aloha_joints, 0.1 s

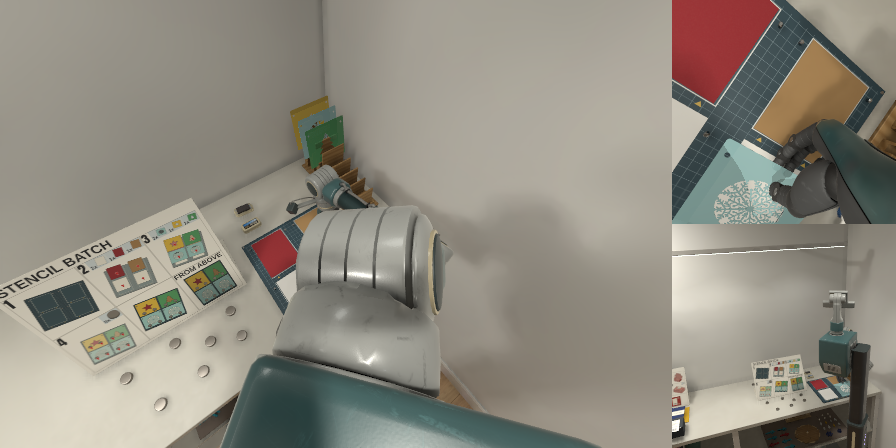R joints -23 29 37 84 35 -93 9, 166 -485 37, -55 48 -68, 47 -50 -73, 12, tips 14 34 124, 23 60 125, 6 61 126, -10 41 62, -22 40 56. Torso joints 878. Base. Head -77 57. Camera 66 -74 786, 13 -53 -84, -97 -23 0
[-0.401, 0.513, 0.641, 1.469, 0.619, -1.619, 0.155, 0.12, 0.014, 0.034, 0.124, 0.023, 0.060, 0.125, 0.006, 0.061, 0.126, -0.010, 0.041, 0.062, -0.022, 0.040, 0.056, 0.878, 0.000, 0.000, 0.000, -1.337, 0.989]

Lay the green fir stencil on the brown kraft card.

[-0.359, 0.548, 0.631, 1.430, 0.624, -1.636, 0.152, 0.13, 0.015, 0.033, 0.124, 0.023, 0.061, 0.125, 0.006, 0.061, 0.126, -0.010, 0.041, 0.064, -0.022, 0.040, 0.058, 0.878, 0.000, 0.000, 0.000, -1.338, 0.989]
